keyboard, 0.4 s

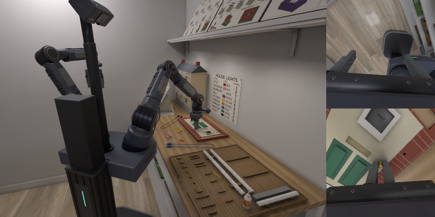R 227 553 1175, 1 100 0, -51 1 -86, 11. L -495 241 1263, 0 100 0, 94 0 -34, 110. Base. Camera 1471, -1 32 95, 100 3 0

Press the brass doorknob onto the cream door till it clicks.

R> r2 z15
